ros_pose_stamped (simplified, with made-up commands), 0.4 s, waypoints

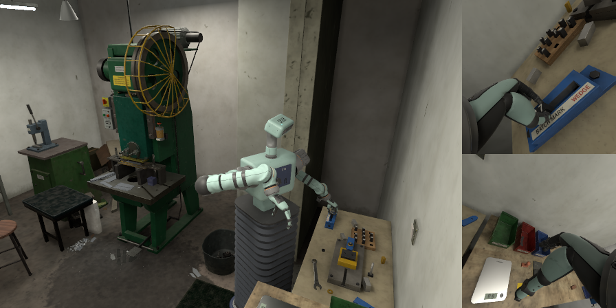R 430 -317 1374, 1 0 -100, 100 0 1, 81, tips 13 -10 103, 18 89 104, 3 90 105. L 76 532 910, 0 2 -100, -84 -54 -1, 8, tips 13 -26 104, 13 -55 105, 5 -38 53. Base. Camera 1184 -1066 2083, -78 51 -37, 55 83 0
right_pose: {position: {x: 0.4300, y: -0.3175, z: 1.3740}, orientation: {x: 0.708, y: 0.706, z: 0.003, w: 0.002}}
right_gripper: {position: 0.0806}
right_thumb: {thumb_x: 0.0126, thumb_y: -0.0103, thumb_z: 0.1033}
right_index: {index_x: 0.0178, index_y: 0.0890, index_z: 0.1043}
right_middle: {middle_x: 0.0034, middle_y: 0.0896, middle_z: 0.1053}
left_pose: {position: {x: 0.0757, y: 0.5322, z: 0.9103}, orientation: {x: -0.878, y: 0.478, z: 0.005, w: 0.009}}
left_gripper: {position: 0.0083}
left_thumb: {thumb_x: 0.0127, thumb_y: -0.0255, thumb_z: 0.1041}
left_index: {index_x: 0.0135, index_y: -0.0547, index_z: 0.1049}
left_middle: {middle_x: 0.0050, middle_y: -0.0382, middle_z: 0.0528}
base: {forward: 0.0000, left: 0.0000, turn_left: 0.000}

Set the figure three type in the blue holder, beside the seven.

right_pose: {position: {x: 0.4294, y: -0.3175, z: 1.3742}, orientation: {x: 0.708, y: 0.706, z: 0.002, w: 0.000}}
left_pose: {position: {x: 0.0820, y: 0.5330, z: 0.9406}, orientation: {x: -0.878, y: 0.479, z: 0.005, w: 0.009}}
left_gripper: {position: 0.0108}
left_thumb: {thumb_x: 0.0127, thumb_y: -0.0236, thumb_z: 0.1041}
left_index: {index_x: 0.0134, index_y: -0.0550, index_z: 0.1049}
left_middle: {middle_x: 0.0050, middle_y: -0.0370, middle_z: 0.0590}
base: {forward: 0.0005, left: 0.0007, turn_left: -0.001}
